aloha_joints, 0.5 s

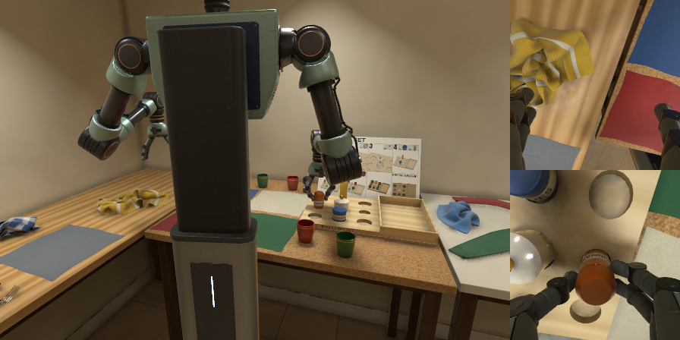R joints -11 17 111 16 -99 -85, 358 -308 72, 0 -1 -100, -1 100 -1, 33, tips 0 -26 145, 12 24 147, -12 24 147. L joints 4 37 118 42 -115 108, 406 358 223, 0 -1 -100, 0 -100 1, 126, tips 0 75 145, 12 -74 147, -12 -74 147. Torso joints 845. Base. Camera -780 -185 510, 95 11 -28, 11 -99 -2
[0.069, 0.653, 2.057, 0.740, -2.011, 1.893, 1.00, 0.000, 0.075, 0.145, 0.012, -0.074, 0.147, -0.012, -0.074, 0.147, -0.194, 0.294, 1.933, 0.285, -1.720, -1.477, 0.26, 0.000, -0.026, 0.145, 0.012, 0.024, 0.147, -0.012, 0.024, 0.147, 0.845, 0.000, 0.000, 0.000]

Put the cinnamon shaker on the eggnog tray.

[0.069, 0.653, 2.057, 0.740, -2.011, 1.892, 1.00, 0.000, 0.075, 0.145, 0.012, -0.074, 0.147, -0.012, -0.074, 0.147, -0.194, 0.293, 1.930, 0.284, -1.718, -1.478, 0.40, 0.000, -0.037, 0.146, 0.012, 0.037, 0.147, -0.012, 0.036, 0.147, 0.845, 0.000, 0.000, 0.000]
